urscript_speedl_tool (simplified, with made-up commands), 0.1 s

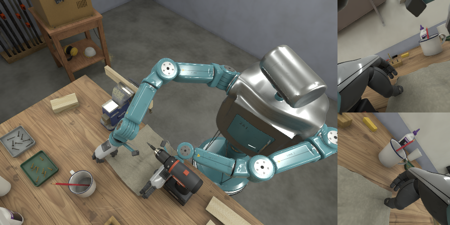R -198 862 344, -5 99 12, -90 0 -43, 34, tips 15 23 125, 21 71 125, 4 71 125. L -22 858 217, -50 84 -21, 40 44 81, 34, tips 15 -22 124, 21 -71 125, 4 -71 125. Camera 886, 7 82 57, 100 -8 0

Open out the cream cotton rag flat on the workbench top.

right: speedl(in_tool([-0.011, 0.115, 0.019, -0.12, -0.02, -0.01]), a=5)
right: rq_move(166)
right: set_thumb([0.000, 0.000, 0.000])
right: set_index([0.000, 0.000, 0.000])
right: set_middle([0.000, 0.000, 0.000])
left: speedl(in_tool([0.001, 0.000, 0.000, 0.00, 0.00, 0.00]), a=5)
left: rq_move(164)
left: set_thumb([0.000, 0.000, 0.000])
left: set_index([0.000, 0.000, 0.000])
left: set_middle([0.000, 0.000, 0.000])
